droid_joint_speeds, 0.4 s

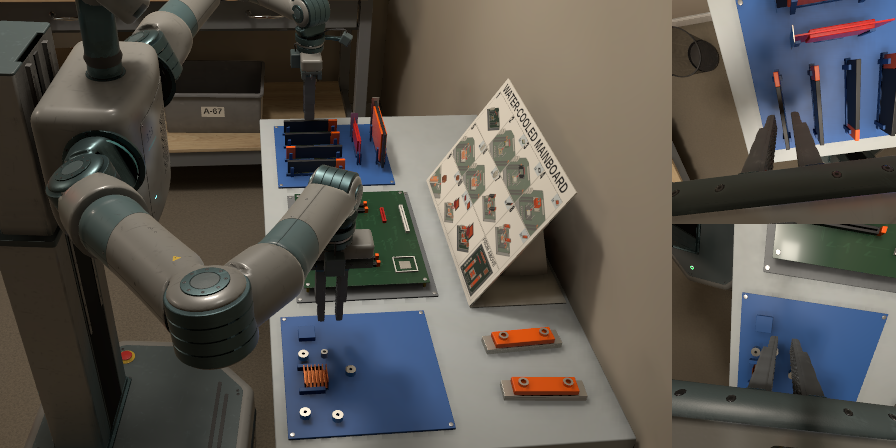R joints 111 57 -106 130 -81 83 -26, 462 -276 927, 0 1 -100, 99 11 0, 19. L joints 114 82 -107 132 97 -93 56, 403 424 923, 0 0 -100, 10 -99 0, 23. Torso joints 618. Base. Camera 444 -1229 1863, 2 79 -61, 100 0 4

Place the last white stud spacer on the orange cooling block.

[-0.10, 0.14, -0.06, 0.02, -0.15, -0.04, -0.11, 0.85, 0.00, 0.00, 0.00, 0.00, 0.00, 0.00, 0.00, 0.82, 0.000, 0.000, 0.000, 0.000]
